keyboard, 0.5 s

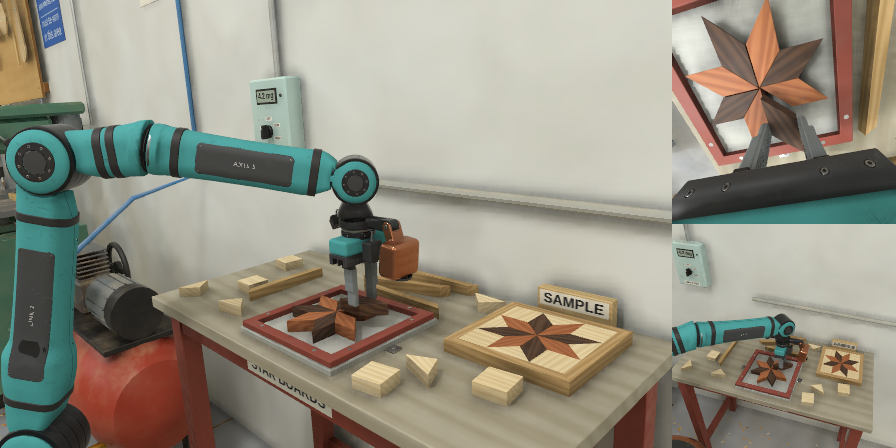R 25 368 981, 0 100 0, 75 0 66, 37. Camera 1291, -2 22 97, 100 7 0

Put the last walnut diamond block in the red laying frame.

> a5 f18 w3 x36
